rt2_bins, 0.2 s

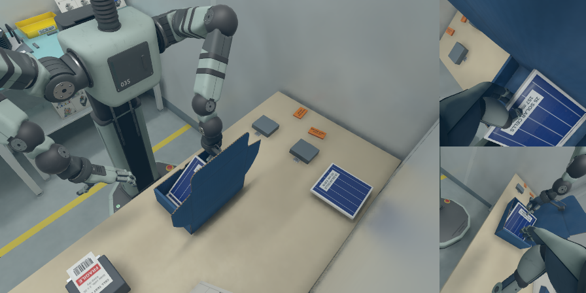R 337 -274 1000, -4 -14 -99, 35 93 -14, 81, tips 13 -31 89, 18 110 89, 3 111 91, -11 111 88. L 457 13 907, -2 -58 -82, -5 -81 58, 6, tips 13 -34 102, 20 -53 106, 5 -52 105, -8 -36 47. Base. Camera 864 -376 1710, -44 47 -76, 72 69 2

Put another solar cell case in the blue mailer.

0 128 128 128 128 128 128 0 128 128 128 128 128 128 128 128 128 128 128 128 128 132 119 131 128 133 255 129 137 132 129 123 129 128 123 131 128 128 128 128 128 128
